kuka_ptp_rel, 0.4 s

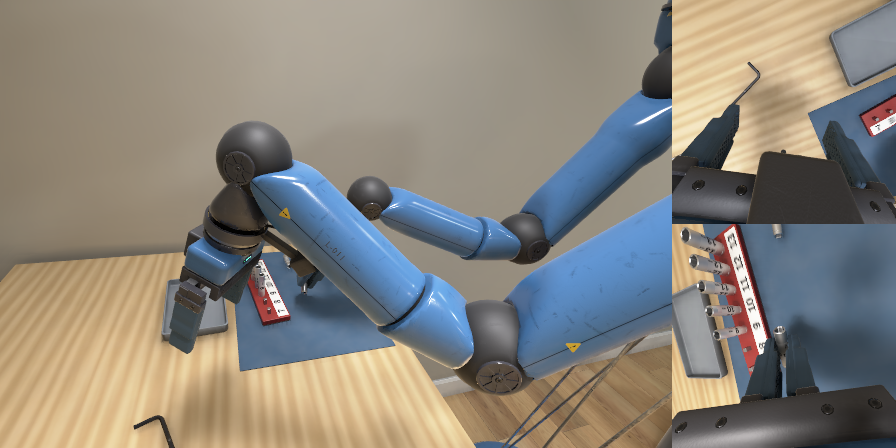R joints -31 28 82 -14 -85 -98, 625 52 59, 48 0 -88, -70 -61 -38, 11. L joints 10 33 96 0 -111 -5, 637 314 154, 29 5 -96, 9 -100 -3, 94. Torso joints 621. Camera 363 607 470, 32 -85 -42, -92 -39 8

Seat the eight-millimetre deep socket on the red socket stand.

R: PTP_REL {A1 -2.65, A2 -3.66, A3 2.49, A4 -6.56, A5 10.10, A6 -8.82}
R: GRIP(0.2)
